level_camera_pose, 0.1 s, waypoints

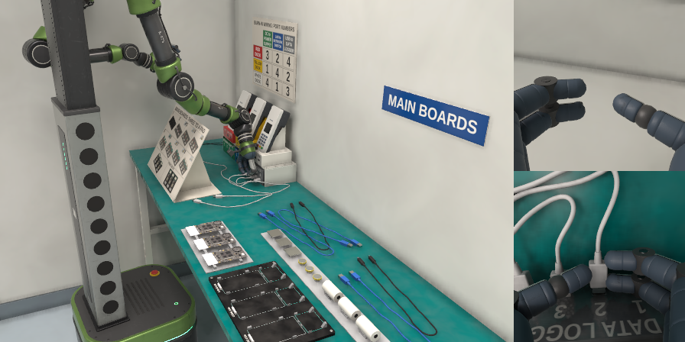R -40 739 1771, -1 100 6, -47 -6 88, 11, tips 0 -15 129, 12 13 130, -12 12 130. L -341 294 2093, 82 -19 54, 16 98 10, 23, tips 0 20 130, 12 -20 130, -12 -19 130. Base. Camera 1557, 0 38 93, 100 0 0
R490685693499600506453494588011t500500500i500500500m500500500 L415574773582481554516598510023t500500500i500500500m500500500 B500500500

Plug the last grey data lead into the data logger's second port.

R491685693499600506453494588000t500506497i500493496m500496498 L415574773582482554515598510023t500499498
